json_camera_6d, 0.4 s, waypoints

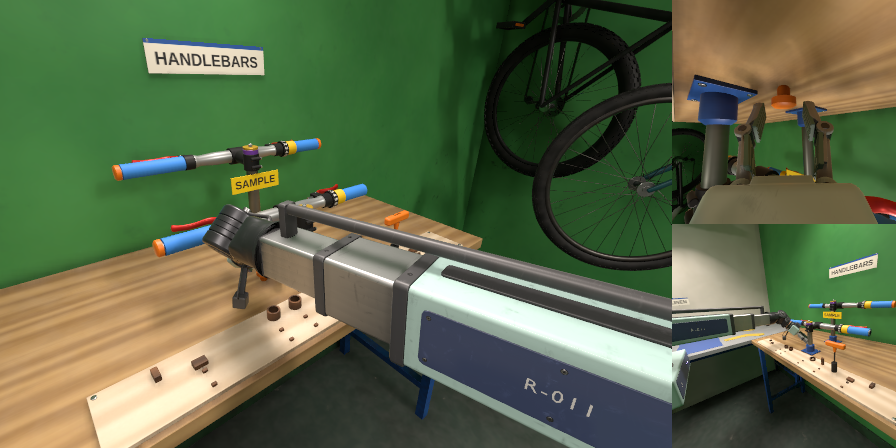R -163 93 751, 0 35 94, -100 -4 2, 48. Base. Camera 1242, 3 -91 -42
{"arm": {"position": [-0.163, 0.093, 0.751], "rotation": [-0.047, 0.937, -0.346, -0.999, -0.043, 0.020], "gripper": 0.048}, "base": [0.000, 0.000, 0.000]}

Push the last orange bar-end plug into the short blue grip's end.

{"arm": {"position": [-0.164, 0.096, 0.754], "rotation": [-0.050, 0.937, -0.346, -0.999, -0.045, 0.025], "gripper": 0.019}, "base": [0.000, 0.000, 0.000]}
